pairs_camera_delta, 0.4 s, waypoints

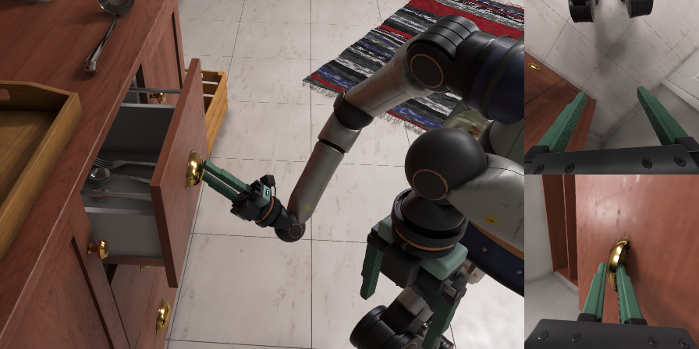R -113 -8 1032, -76 -53 -39, -65 53 54, 15. L 159 162 609, 0 74 67, 66 51 -56, 80. Camera 773, 0 -74 -67

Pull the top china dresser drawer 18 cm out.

R: position x=+53 y=+5 z=+0 rotation rx=+0.0 ry=-0.1 rz=+0.0 grip=-15 | L: position x=+1 y=+0 z=+0 rotation rx=+0.0 ry=+0.0 rz=+0.1
